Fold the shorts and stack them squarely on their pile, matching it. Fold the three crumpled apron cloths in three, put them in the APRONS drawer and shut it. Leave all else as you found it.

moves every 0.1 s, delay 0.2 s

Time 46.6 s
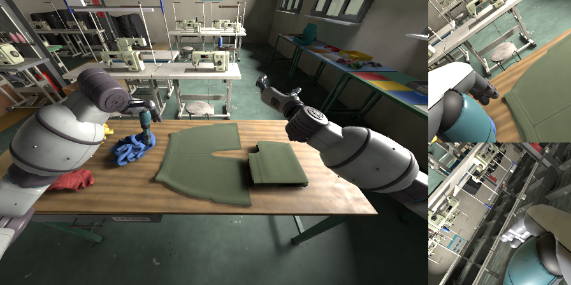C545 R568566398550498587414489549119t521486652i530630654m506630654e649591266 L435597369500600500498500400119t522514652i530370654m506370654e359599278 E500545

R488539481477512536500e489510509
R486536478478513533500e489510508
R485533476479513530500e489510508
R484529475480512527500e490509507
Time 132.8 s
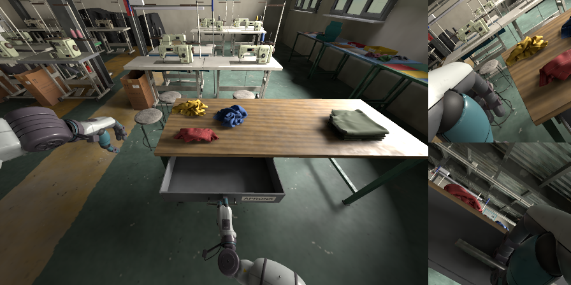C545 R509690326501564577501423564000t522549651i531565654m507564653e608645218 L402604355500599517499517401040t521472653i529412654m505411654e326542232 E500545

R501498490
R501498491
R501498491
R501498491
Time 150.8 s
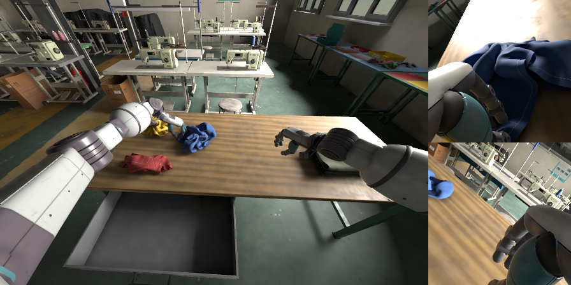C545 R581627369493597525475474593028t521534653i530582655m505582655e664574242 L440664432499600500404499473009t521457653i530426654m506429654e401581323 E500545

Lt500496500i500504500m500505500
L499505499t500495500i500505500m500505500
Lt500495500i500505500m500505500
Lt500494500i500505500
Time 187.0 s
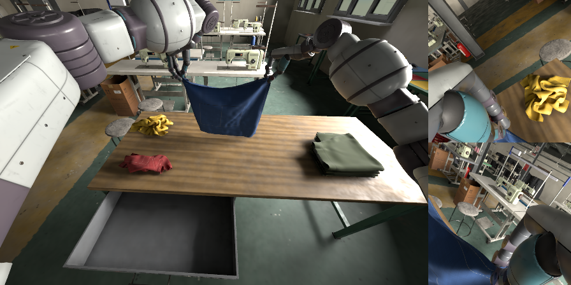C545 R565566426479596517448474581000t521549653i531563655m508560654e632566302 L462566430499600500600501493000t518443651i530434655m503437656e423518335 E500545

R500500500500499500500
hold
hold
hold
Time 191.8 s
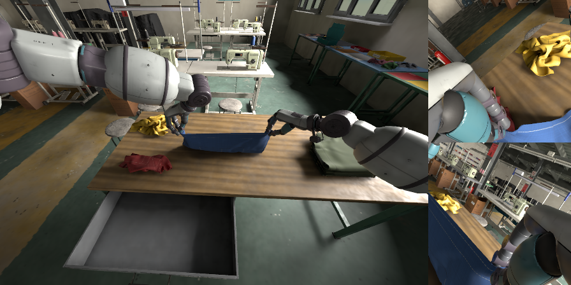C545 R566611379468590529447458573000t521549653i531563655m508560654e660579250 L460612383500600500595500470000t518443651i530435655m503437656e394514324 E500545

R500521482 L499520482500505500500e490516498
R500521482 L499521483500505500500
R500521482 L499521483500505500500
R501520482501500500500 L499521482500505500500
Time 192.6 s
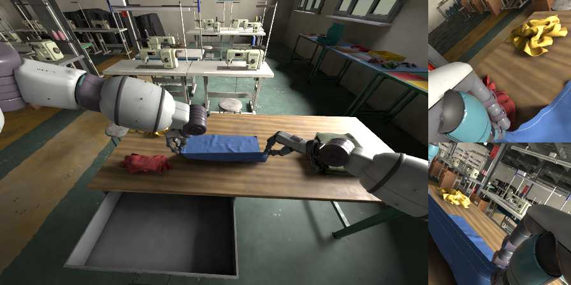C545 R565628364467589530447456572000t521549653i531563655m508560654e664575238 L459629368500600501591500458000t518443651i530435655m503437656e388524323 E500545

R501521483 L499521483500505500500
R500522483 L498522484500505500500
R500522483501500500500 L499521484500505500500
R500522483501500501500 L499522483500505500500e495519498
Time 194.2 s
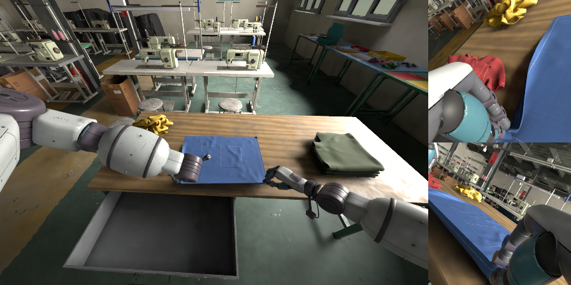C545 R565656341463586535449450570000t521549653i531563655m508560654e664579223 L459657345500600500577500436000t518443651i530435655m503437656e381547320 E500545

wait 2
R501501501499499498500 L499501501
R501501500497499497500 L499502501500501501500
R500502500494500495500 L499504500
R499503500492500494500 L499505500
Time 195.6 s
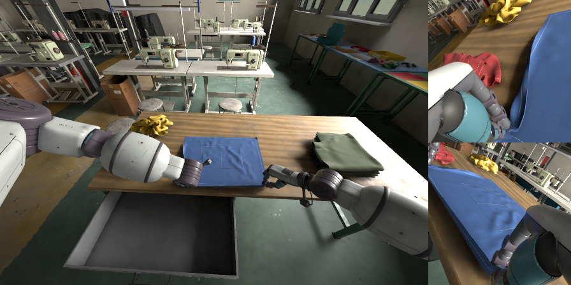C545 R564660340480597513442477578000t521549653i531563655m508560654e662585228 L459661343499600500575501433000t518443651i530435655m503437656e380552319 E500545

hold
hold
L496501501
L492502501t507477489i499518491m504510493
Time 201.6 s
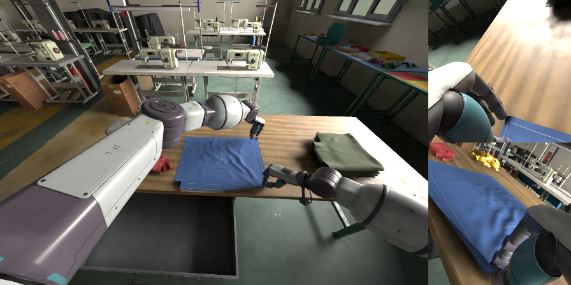C545 R564660340481597512442479579000t521549653i531563655m508560654e661585228 L565655421499600500427499432028t522466653i530418655m506418654e462563336 E500545

hold
L501501500
hold
L501500500
hold
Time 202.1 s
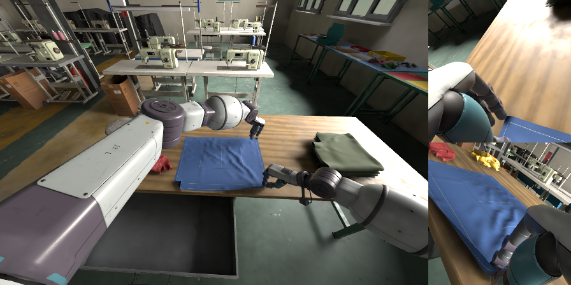C545 R564660340481597512442479579000t521549653i531563655m508560654e661585228 L565655421499600500427500431028t522466653i530418655m506418654e462563336 E500545

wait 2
L500502500
L500506499
L500510499499500499500
L499512499
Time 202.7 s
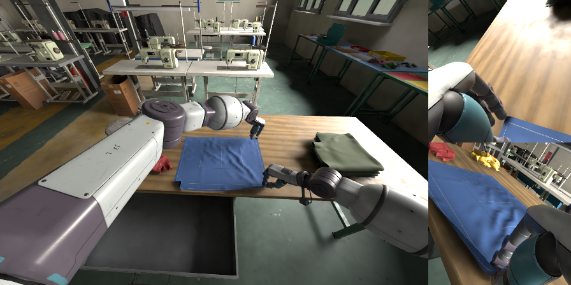C545 R564660340481597512442479579000t521549653i531563655m508560654e662586229 L566655421499600500427500431028t522466653i530418655m506418654e463563335 E500545

L499513499
L500512499
L500511499
L500508500
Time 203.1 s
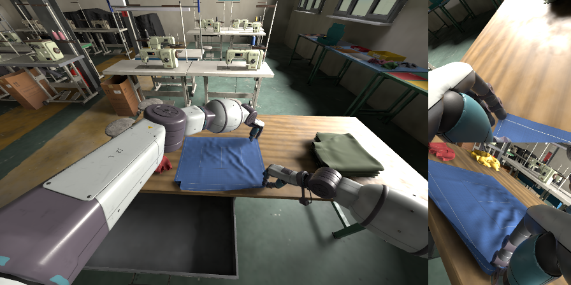C545 R564660340481597512442479579000t521549653i531563655m508560654e662585228 L565660420500600499427500431028t522466653i530418655m506418654e463567335 E500545

L500505500
L500503500
L499503500
L500504500
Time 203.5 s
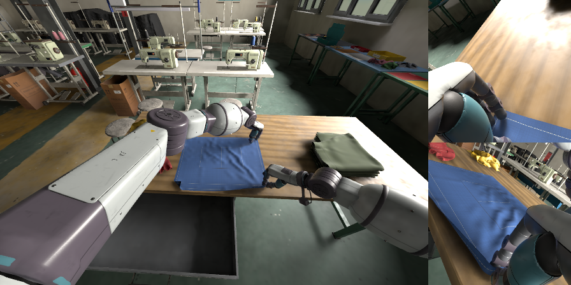C545 R564660340481597512442479579000t521549653i531563655m508560654e661585228 L566663420500600499427500431028t522466653i530418655m506418654e464569334 E500545

hold
hold
L499504500
hold
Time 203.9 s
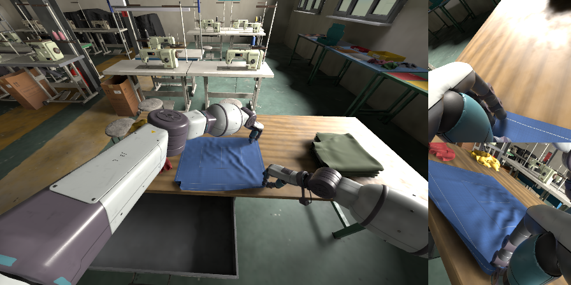C545 R564660340481597512442479579000t521549653i531563655m508560654e662586229 L566663420501600500427500431028t522466653i530418655m506418654e465570334 E500545

hold
Li499499500
hold
hold
Li500499500
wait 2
Lt500498500i500501500m500502500
Lt500495500i500503500m500505500
hold
Lt500495500i500503500m500505500
Lt499495500i500503500m500505500
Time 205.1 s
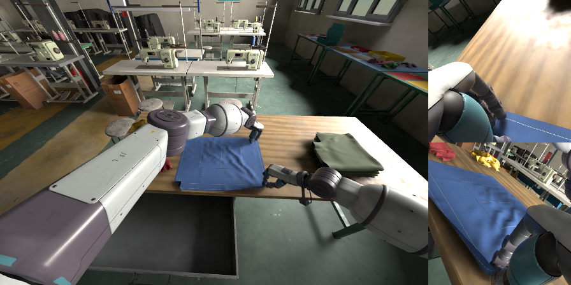C545 R564660340481597512442479579000t521549653i531563655m508560654e662586229 L566664420501600500427500431023t522464653i530419654m506421654e464570334 E500545

Lt499495500i500503501m500505500
Lt499494499i500503500m500505500
Lt500494499i500504500m500505500
Lt500495500i500505500m500505500
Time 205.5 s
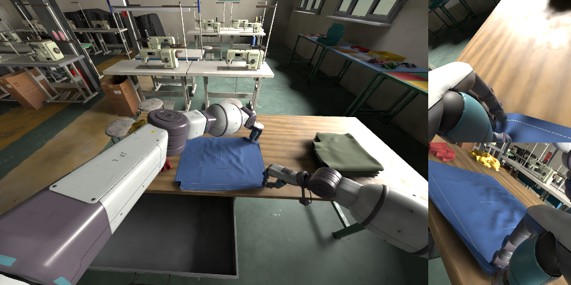C545 R564660340481597512442479579000t521549653i531563655m508560654e662586229 L566663420501600500427500431015t522460654i529423655m506427654e464570334 E500545

L499504500t500496500m500505500
Lt500496500i500505500m500505500
Lt499494500i500505500m500505500
Li500505500m500505500
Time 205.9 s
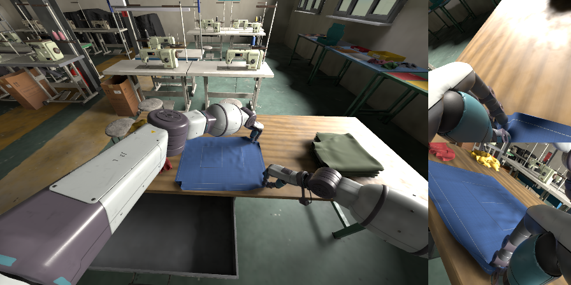C545 R564660340481597512442479579000t521549653i531563655m508560654e662586229 L566663420501600500427500431004t522455654i529428655m506434655e464570334 E500545

L499504500t499494500i500506500m500504500
Lt500493499i500506500m500503500
Lt500493499i500506500
Lt500495498i500503499m500502499
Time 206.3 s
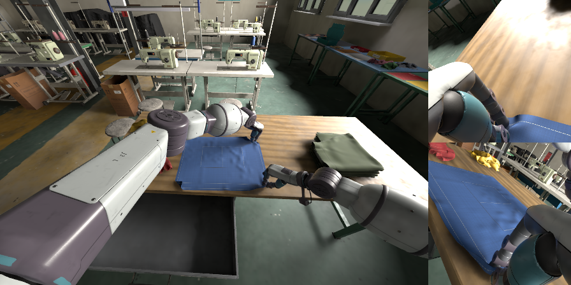C545 R564660340481597512442479579000t521549653i531563655m508560654e662586229 L566663420501600500427500431000t521451654i529433655m506438655e465570334 E500545

L499503500t502481493i500512495m501506497
Lt504467486i499520490m501510494
L499503500t505460481i499524487m501512493
L499504500i498523488m501510494
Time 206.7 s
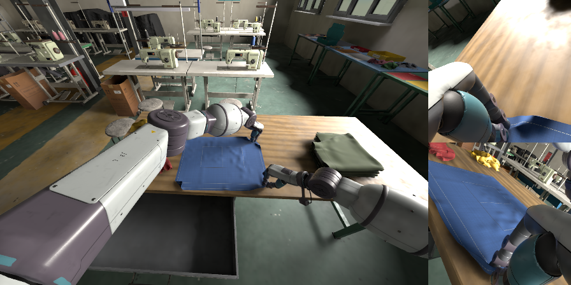C545 R564660340481597512442479579000t521549653i531563655m508560654e662586229 L566663420500600500427500431000t521449654i530438655m506441654e465570334 E500545

L499503500
L499503499
L498504499
L498504499
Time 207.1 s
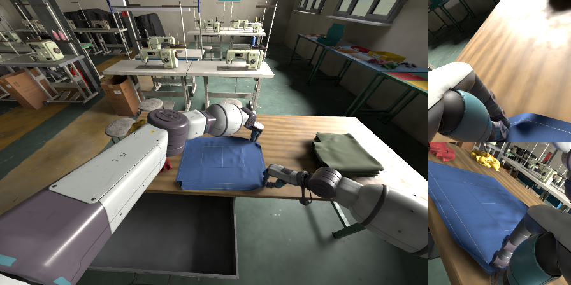C545 R564660340481597512442479579000t521549653i531563655m508560654e662586229 L566664420500600500427500431000t522446653i530435655m509442653e464570334 E500545

L497504499
L497504498
L497504498i499526487
L497504498
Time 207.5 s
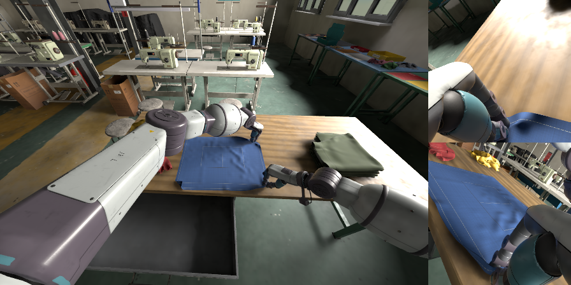C545 R564660340481597512442479579000t521549653i531563655m508560654e662586229 L565664419501600500427500431000t522446653i530435655m509442653e463570334 E500545

L497504498
L497504498
L497504498
hold
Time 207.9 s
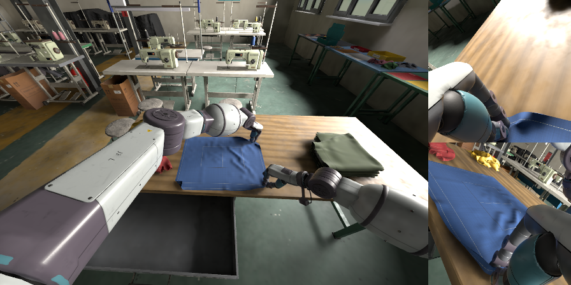C545 R564660340481597512442479579000t521549653i531563655m508560654e662586229 L564664419501600500427500431000t522446653i530435655m509442653e462569334 E500545

hold
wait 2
R499496500500498499500 L498499499500502501500
R497491500501496497500 L497494498500504501500e492503500
R495484500502494496500 L496486499500506500500e489504500
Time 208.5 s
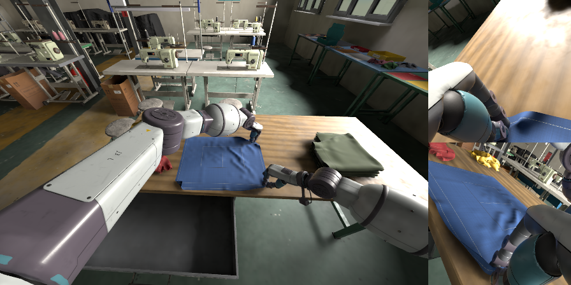C545 R564660340481597512442479578000t521549653i531563655m508560654e662585229 L564663418501600500427500432000t522446653i530435655m509442653e461569335 E500545

R493481499502492495500 L494481499500508500500e488500501
R490478498501490495500 L492477500500509500500e487494503
R487479498500489496500 L489479499499509501500
R483479499499489497500 L486480499499509500500
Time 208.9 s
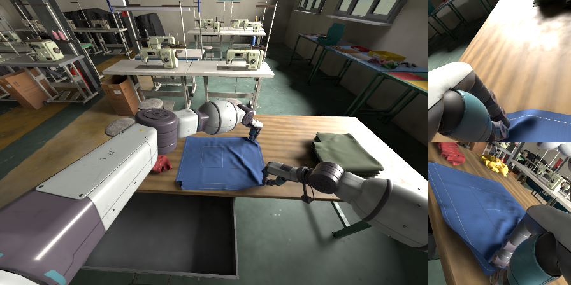C545 R562653340486598513433481572000t521549653i531563655m508560654e662583231 L562657418500600501421500439000t522446653i530435655m509442653e457570335 E500545

R480480499499489498500 L483480500499509500500
R477483499499489499500 L479484500499509500500t499502500i500501499m497493501
R475486500498489499500 L478486499499508500500
R473488500498489499500 L477488499499508500500t499503500i500501500
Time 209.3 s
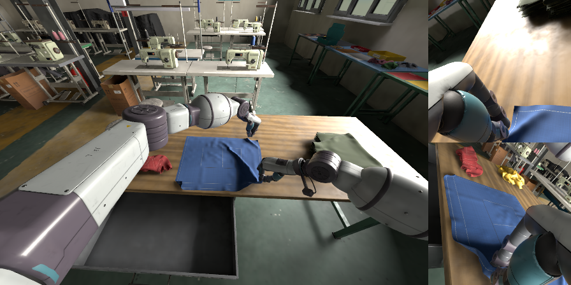C545 R555644339488599510422484561000t521549653i531563655m508560654e661583237 L556649418500600500414500449000t522446653i530435655m509442653e449567336 E500545

R473490500499490498500 L476490500499508500500t501488495i499511496m499501500
R473492500499491498500 L476492500499508500500t502487495i499510496e481498500
R473493500499491499500 L476493500499507500500t501493497i500506497m500502499e482498499
R472495499499490499500 L476495500499507500500t501498499i500502499m500499500e483500498
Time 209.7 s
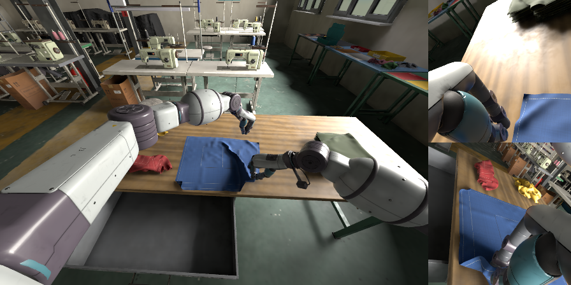C545 R544640339489599507414487549000t521549653i531563655m508560654e657590245 L546644418500600500409500460000t520447653i530435655m506437654e440566336 E500545

R472497500499490498500 L475497500499507500500t501500500i500501500e484502497
R472500500498491498500 L475500500499508500500t501499499
R472500501499491499500 L475500501499508500500i500502499m500501500
R472502500499491499500 L476502501499507500500t501498499
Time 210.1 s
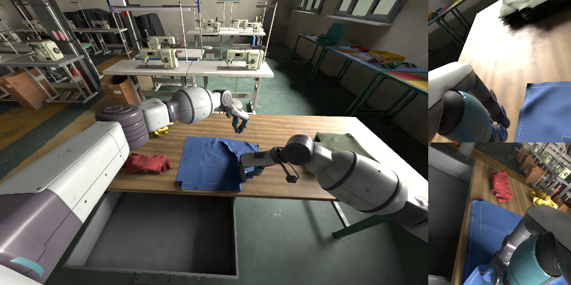C545 R533638339490599504408489537000t521550653i531562655m508560654e650597255 L536642418500600500405500469000t520448653i530434655m505436654e433566336 E500545

R472504501500491498500 L476503501500507500500
R473506501500490498500 L476505500500508500500
R473508501500490498500 L475507500499507500500
R473510501499490498500 L476509501499507501500e493504498
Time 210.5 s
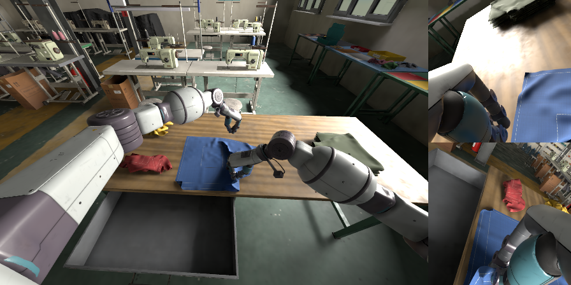C545 R520640339492600502403492523000t520550653i531562655m508561654e639605268 L525643419500600501402500481000t520449652i531435655m505437654e426569334 E500545

R473511501499490498500 L478510501499508501500e496502498
R475513501500490498500 L479513501500509500500
R477515501500489499500 L479515501500508500500
R479518500500489498500 L481518500499508500500
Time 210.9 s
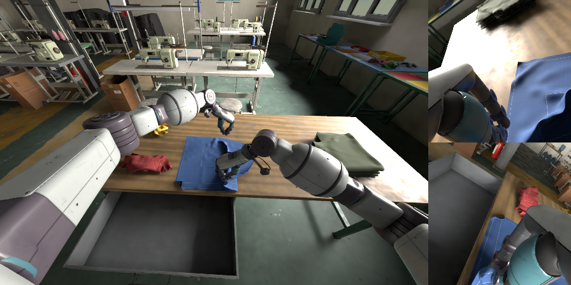C545 R511643339495600500401495511000t520550653i531562655m508561654e631608275 L516646419499600500400499491000t520449652i531435655m505437654e424570333 E500545

R481520500500490498500 L483519501499508500500
R485520501500494498500 L487518501500506500500
R490519501500497498500 L491518500
R493515500 L495515500
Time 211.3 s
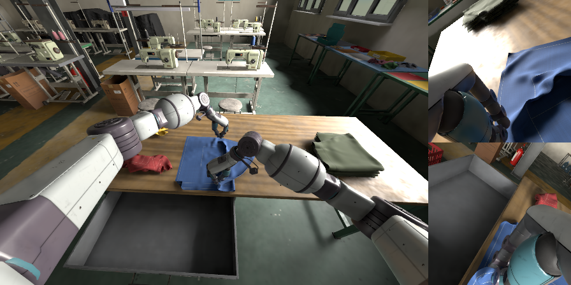C545 R502651339497600500400497496000t520550653i531562655m508561654e622612281 L508654419500600500400500502000t520449652i531435655m505437654e425575332 E500545

R495511499 L497511500500500501500i500502500
R497506499 L498506500
hold
hold
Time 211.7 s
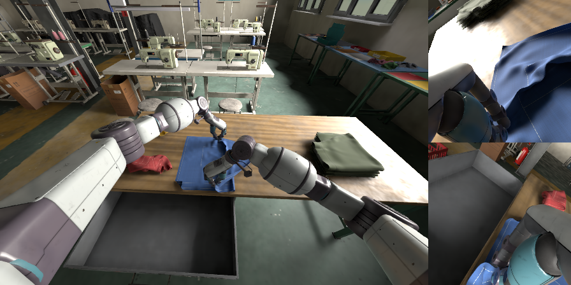C545 R499657339499600500400499495000t520550653i531562655m508561654e618615283 L506659419500600500400500504000t520449652i531434655m505437654e426578331 E500545

L500500500
hold
hold
Lt501497500
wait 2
Lt501498499
hold
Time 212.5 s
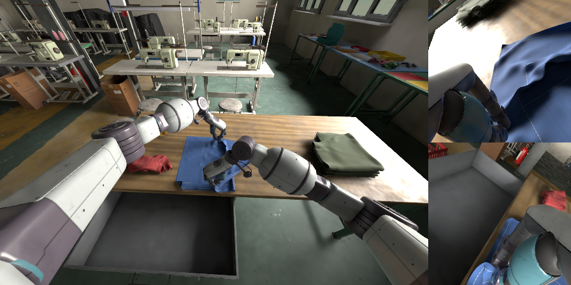C545 R499657339499600500400499495000t520550653i531562655m508561654e618615282 L506660419499600500400499503000t520448653i531435655m505437654e426578331 E500545

Lm501500500
Lt501497499
hold
hold
Li499503499
hold
hold
Li500502499
hold
hold
hold
hold
hold
hold
hold
hold
Lt501498499
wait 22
Li500501500
hold
hold
Li500502499
hold
